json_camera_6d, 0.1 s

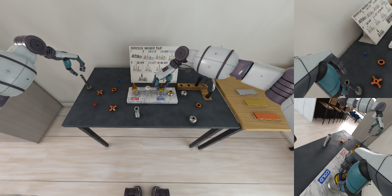R 105 -84 725, 0 63 78, -99 12 -9, 23, tips 21 35 153, 34 79 154, 9 78 154. L -491 -193 705, 0 62 78, -38 72 -58, 34, tips 21 -31 153, 34 -85 155, 9 -85 154. Base. Head 1 52. Camera 1408, 0 -62 -78
{"right": {"position": [0.105, -0.084, 0.725], "rotation": [0.149, 0.770, -0.621, -0.989, 0.119, -0.090], "gripper": 0.023, "thumb": [0.021, 0.035, 0.153], "index": [0.034, 0.079, 0.154], "middle": [0.009, 0.078, 0.154]}, "left": {"position": [-0.491, -0.193, 0.705], "rotation": [0.926, 0.297, -0.233, -0.377, 0.725, -0.576], "gripper": 0.034, "thumb": [0.021, -0.031, 0.153], "index": [0.034, -0.085, 0.155], "middle": [0.009, -0.085, 0.154]}, "base": [0.000, 0.000, 0.000], "head": [0.017, 0.901]}

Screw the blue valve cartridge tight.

{"right": {"position": [0.105, -0.084, 0.725], "rotation": [-0.159, 0.774, -0.613, -0.987, -0.119, 0.105], "gripper": 0.007, "thumb": [0.023, 0.054, 0.147], "index": [0.032, 0.069, 0.151], "middle": [0.008, 0.069, 0.150]}, "left": {"position": [-0.491, -0.193, 0.705], "rotation": [0.926, 0.297, -0.233, -0.377, 0.725, -0.576], "gripper": 0.034, "thumb": [0.022, -0.031, 0.153], "index": [0.033, -0.085, 0.155], "middle": [0.009, -0.085, 0.154]}, "base": [0.000, 0.000, 0.000], "head": [0.017, 0.901]}
